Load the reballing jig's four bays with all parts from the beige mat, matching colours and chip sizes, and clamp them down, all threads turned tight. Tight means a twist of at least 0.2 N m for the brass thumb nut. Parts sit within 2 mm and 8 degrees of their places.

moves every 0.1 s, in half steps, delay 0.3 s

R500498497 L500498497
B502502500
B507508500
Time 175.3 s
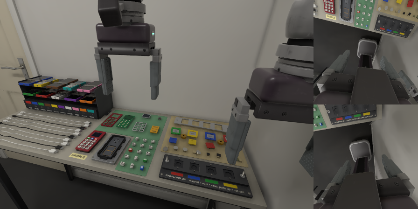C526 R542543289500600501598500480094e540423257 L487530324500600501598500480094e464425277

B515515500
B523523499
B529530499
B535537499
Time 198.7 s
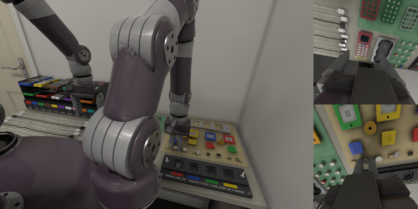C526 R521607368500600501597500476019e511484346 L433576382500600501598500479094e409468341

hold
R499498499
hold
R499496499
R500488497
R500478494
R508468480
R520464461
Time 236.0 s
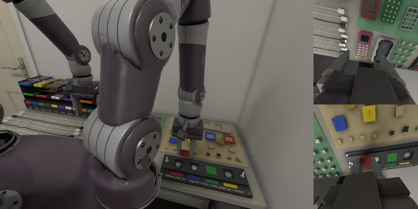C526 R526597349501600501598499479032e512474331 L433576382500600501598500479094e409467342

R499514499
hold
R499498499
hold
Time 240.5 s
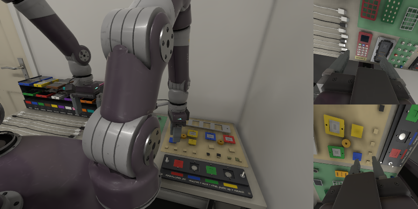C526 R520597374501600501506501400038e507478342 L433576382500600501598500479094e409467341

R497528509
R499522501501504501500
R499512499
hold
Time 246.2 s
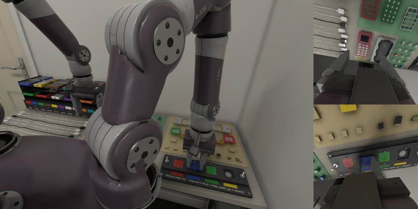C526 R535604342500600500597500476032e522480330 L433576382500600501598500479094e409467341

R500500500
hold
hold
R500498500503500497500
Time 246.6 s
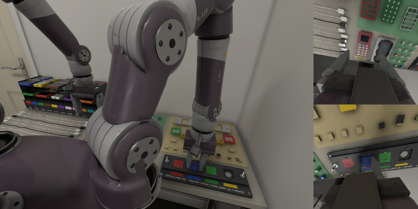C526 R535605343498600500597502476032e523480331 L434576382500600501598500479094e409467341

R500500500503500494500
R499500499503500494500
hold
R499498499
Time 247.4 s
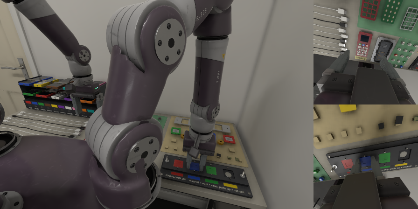C526 R536605343501600501597500476032e523480331 L434576382500600501598500479094e409467341

hold
hold
hold
hold
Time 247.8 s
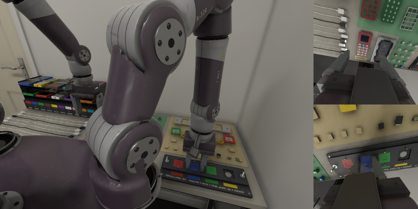C526 R536605343501600501597500476035e523480330 L434576382500600501598500479094e409467341

hold
R499490499
R499480499
R499472504500492500500
R500472514500480500503
R502480527500464500500
R505490541500448500500
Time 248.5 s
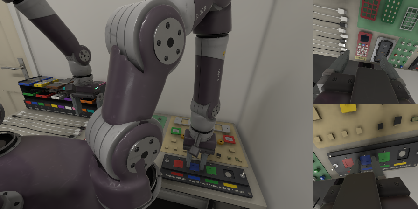C526 R536603343501600501597500476035e521479329 L434576382500600501598500479094e409467341

R507496554500432500500
R509498561500422500500
R510498565500416500500
R510498568500412500500
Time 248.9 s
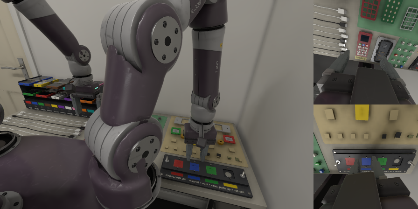C526 R536599348501600501600499501038e518477330 L433576382500600501598500479094e409467341

R509498566500414500500
R508500565501418499500
R507500556501426499500
R506502547501438499500
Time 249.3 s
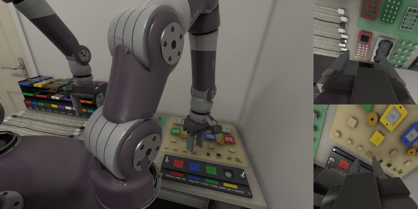C526 R539599362500600500582500558038e518480337 L434576382500600501598500479094e409467341

R504508534503456500500
R502516521503472500500
R500518508500486500500
R499514501500496500500
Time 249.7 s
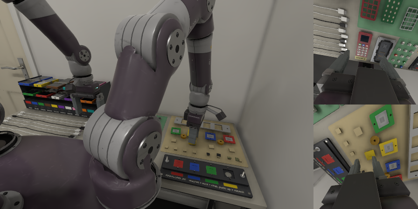C526 R540600374501600500540500592038e518484343 L434576382500600501598500479094e409467341

R499506499
hold
hold
R499498499
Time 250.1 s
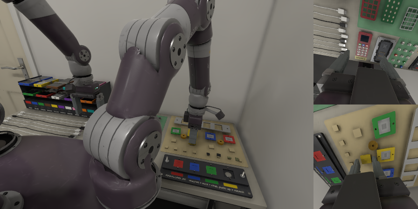C526 R541603377501600500528500596038e519487346 L434576382500600501598500479094e409467341

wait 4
R499500499
R501504499
R501508499
R499510499
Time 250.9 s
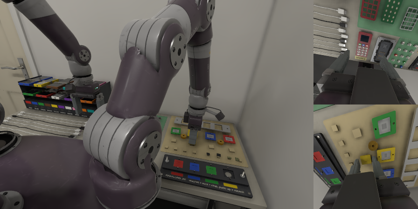C526 R541604377501600500528500596038e520487346 L434576382500600501598500479094e409467341

R499508499
R499506499
hold
hold
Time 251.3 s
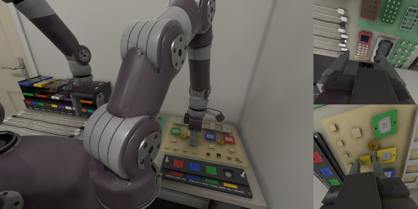C526 R541606377501600500528500596038e520489347 L434576382500600501598500479094e409467341

R499498499500500500490
hold
hold
hold
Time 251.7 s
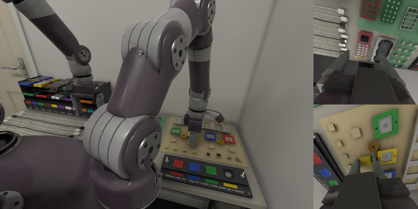C526 R541607377501600500528500596038e521489348 L434576382500600501598500479094e409467341

hold
R499498499501500499496
hold
R497498497500500500500
hold
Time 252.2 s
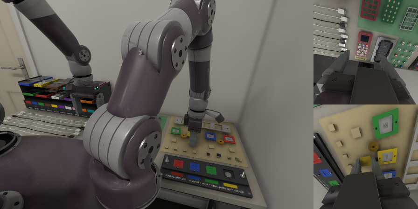C526 R541607377501600500528500596032e521489348 L434576382500600501598500479094e409467341

R499496499
R499486499
R500474497500502500500
R504464487500512500500
R512456476500526500500
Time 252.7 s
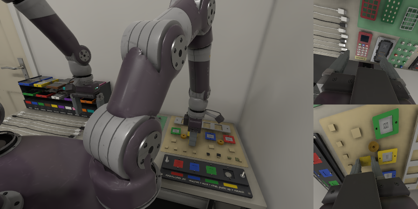C526 R541606377501600500528499596032e521489348 L434576382500600501598500479094e409467341

R520462458500544500500
R528474444500556500500
R533488433500570500500
R537496425499578499500
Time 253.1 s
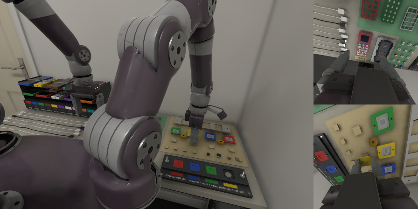C526 R542600375501600501537499593032e519484343 L433576382500600501598500479094e409467341

R540498420497584500500
R540498417497586500500
R540498420499584499500
R539500424499578499500
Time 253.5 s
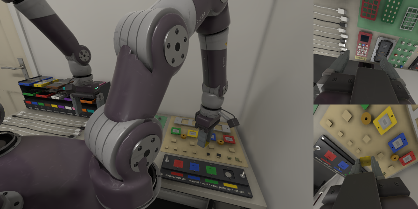C526 R550597359501600501581499559032e524480332 L434576382500600501598500479094e409467341

R533502433499570499500
R528504444499558499500
R519516460499542499500
R511530474500526500500e530518498
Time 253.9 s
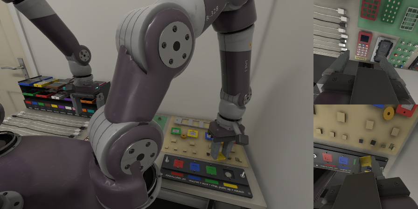C526 R558597345500600501599499510032e528480325 L434576382500600501598500479094e409467341

R502532489500512500500e528520505
R500524497e519518507
R499512499e509510505
Re503504503
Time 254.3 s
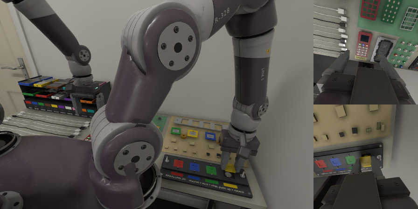C526 R563600336500600501598500478032e533482321 L434576382500600501598500479094e409467342

hold
R497498500
hold
hold
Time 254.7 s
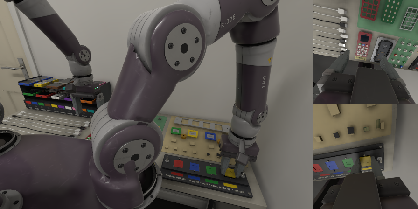C526 R563604336501600500597500476032e536484322 L434576382500600501598500479094e409467342

hold
R497498500
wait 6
R497500497497500503500
R497502497497500506500
R497502497
R499500499
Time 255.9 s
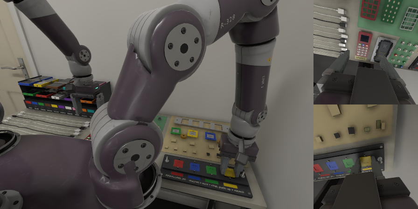C526 R563604336501600500597500476032e535484322 L434576382500600501598500479094e409467342

R499500499
R500500500
hold
R500498500
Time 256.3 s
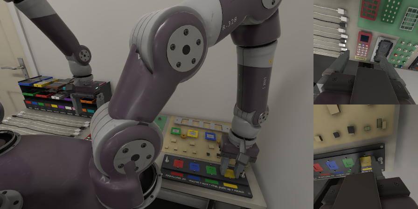C526 R563605336498600499597502476032e537485323 L434576382500600501598500479094e409467342

R500498500503500497500
R500500500503500494500
R499500499503500494500
hold
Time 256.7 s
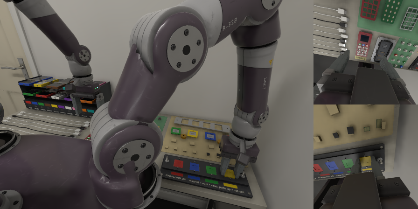C526 R563605336498600499597502476032e537485323 L434576382500600501598500479094e409467342

hold
hold
hold
R497498500500500500510
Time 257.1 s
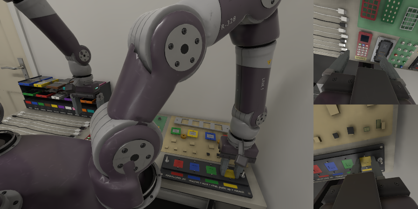C526 R563605336501600501597499476032e536485322 L434576382500600501598500479094e409467342

R497498500500500500503
hold
R499498499
hold
hold
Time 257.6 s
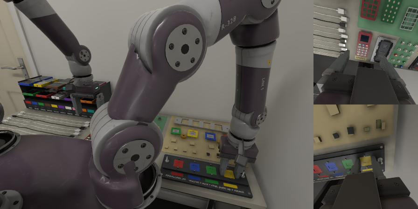C526 R563605336501600501597499476035e536485323 L434576382500600501598500479094e409467342

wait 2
R499486499
R500474503
R510462515500502500500
R525460535500504500482
R544470555500506500500
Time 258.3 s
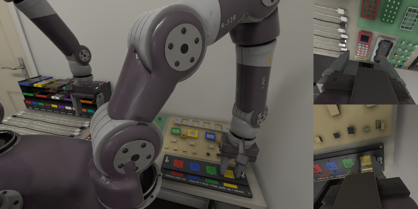C526 R563604336501600501597499476035e536484322 L434576382500600501598500479094e409467342

R554486571500506500500
R559500575500506500500
R554510571500506500500
R541524553
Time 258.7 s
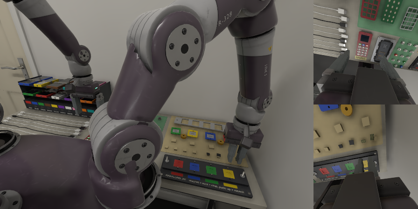C526 R570597345501600501596500473017e534482324 L433576382500600501598500479094e409467342

R524536533501504499500
R509538514
R500530503
R499516499
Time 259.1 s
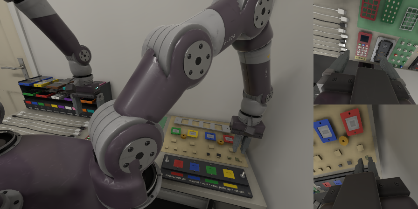C526 R580601358500600500595500470017e540491332 L434576382500600501598500479094e409467342

hold
hold
hold
hold
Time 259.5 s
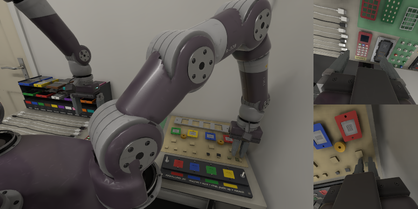C526 R581606359500600500595500469017e543496334 L434576382500600501598500479094e409467342

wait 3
R499500499501500499500
R499502499503500497500
R499506499
R496508499503500500500
R496508499
R499504499
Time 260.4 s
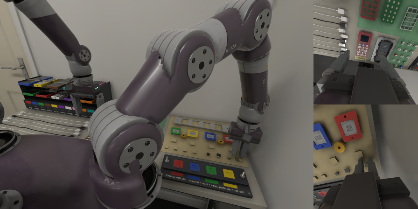C526 R581607359502600502595499469017e543496334 L434576382500600501598500479094e409467342

hold
hold
hold
R499500499
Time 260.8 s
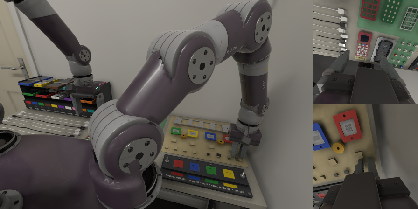C526 R581609359501600502595499469017e543497334 L434576382500600501598500479094e409467342

hold
hold
R499500499500500500493
hold
R499500499500500500497
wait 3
